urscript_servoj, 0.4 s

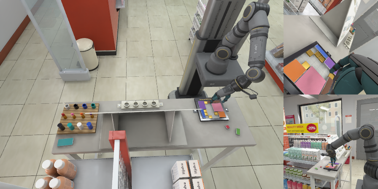R joints -56 7 -62 120 -37 57 102, 405 -127 906, 0 0 -100, 5 -100 0, 36, tips 12 6 104, 12 73 105, 6 37 62. Torso joints 456. Base. Camera 879 -552 1631, -59 2 -81, 3 100 1
servoj([-0.9736, 0.1286, -1.0823, 2.0882, -0.6427, 0.9933, 1.7828])
rq_move(142)
set_thumb([0.012, 0.006, 0.104])
set_index([0.012, 0.073, 0.105])
set_middle([0.006, 0.037, 0.062])
set_torso([0.456])
set_base([0.000, 0.000, 0.0000])

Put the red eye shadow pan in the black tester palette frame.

servoj([-0.7113, 0.4595, -0.8948, 1.7369, -0.3316, 0.9306, 1.4539])
rq_move(200)
set_thumb([0.013, 0.018, 0.104])
set_index([0.013, 0.060, 0.105])
